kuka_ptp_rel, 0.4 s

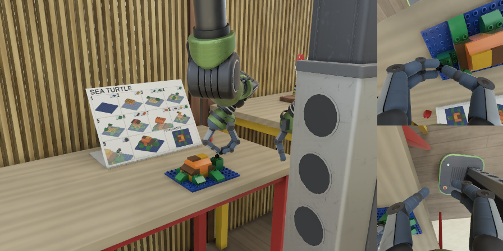R joints -27 -41 118 -17 -39 -154, 241 -162 77, -1 0 -100, -98 -18 1, 42, tips 0 -30 145, 12 30 147, -12 29 146. L joints -44 8 76 -35 -104 -62, 406 -10 66, 0 0 -100, 23 97 0, 4, tips 0 11 128, 12 -10 130, -12 -10 130. Torso joints 743. Base. Camera -451 475 438, 88 -38 -27, -40 -92 -1

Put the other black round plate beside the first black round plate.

R: GRIP(42.8)
L: PTP_REL {A1 0.31, A2 0.49, A3 -1.92, A4 0.09, A5 1.36, A6 0.58}
L: GRIP(2.3)
